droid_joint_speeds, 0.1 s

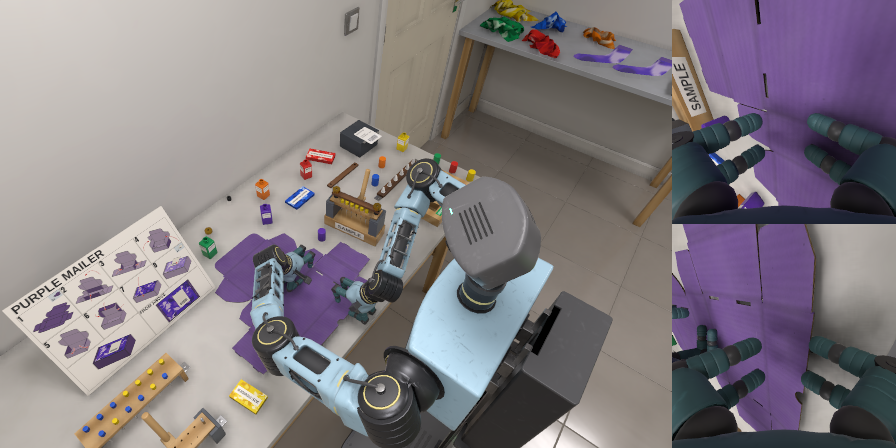R joints 83 26 -122 127 32 -77 -64, 367 -61 25, 50 3 -87, -87 -2 -50, 41, tips 19 -27 112, 19 30 114, -19 25 109, -19 -27 112. L joints 68 6 -90 49 104 -52 -59, 548 -72 17, 1 -56 -83, 1 83 -56, 39, tips 19 28 113, 19 -27 112, -19 -27 112, -19 29 113. Torso joints 707. Base. Camera 2 480 1117, 40 -53 -75, -78 -63 2

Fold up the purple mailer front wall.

[-0.01, -0.01, -0.02, 0.03, -0.04, -0.03, 0.04, 0.67, 0.000, 0.000, 0.000, 0.000, -0.006, -0.011, 0.000, 0.009, 0.007, 0.000, 0.000, 0.000, 0.15, 0.79, -0.40, 1.34, -0.16, 0.39, 0.63, 0.61, 0.000, 0.000, 0.000, 0.000, 0.000, 0.000, 0.000, 0.000, 0.000, 0.000, 0.000, 0.000, 0.005, 0.000, 0.000, 0.00]
